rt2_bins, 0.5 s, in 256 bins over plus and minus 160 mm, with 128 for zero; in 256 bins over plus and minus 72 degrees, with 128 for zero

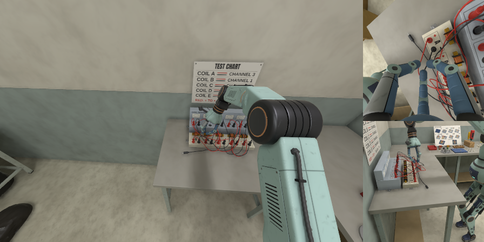R 576 103 162, -11 33 -94, 52 -78 -33, 15, tips 0 -16 147, 14 8 147, -14 8 147. Base. Camera 56 215 691, 75 5 -66, 6 -100 0

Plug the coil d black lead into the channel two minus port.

0 97 174 87 154 149 76 229 128 128 128 128 128 128 128 128 128 128 128 128
